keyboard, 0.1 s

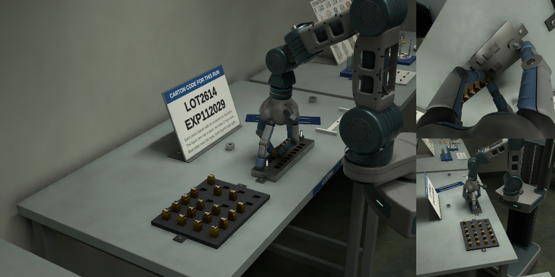R 172 663 1350, -4 100 3, -84 -5 54, 11, tips 0 -15 156, 98 0 156, 0 15 157, -98 0 155. Base. Camera 1604, -1 42 91, 100 3 0

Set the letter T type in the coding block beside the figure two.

> z4
